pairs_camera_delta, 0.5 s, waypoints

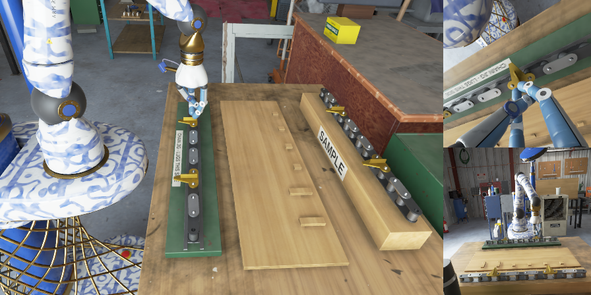R -88 -105 870, -7 80 59, 80 -31 52, 17, tips 0 28 134, 5 7 149, -11 6 151. Base. Camera 533, 5 -80 -60

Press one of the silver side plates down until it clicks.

grip=-7 thumb thumb_x=+0 thumb_y=-28 thumb_z=+13 index index_x=+11 index_y=+2 index_z=-39 middle middle_x=-5 middle_y=+4 middle_z=-40 | base forward=+0 left=+0 turn_left=+0.0
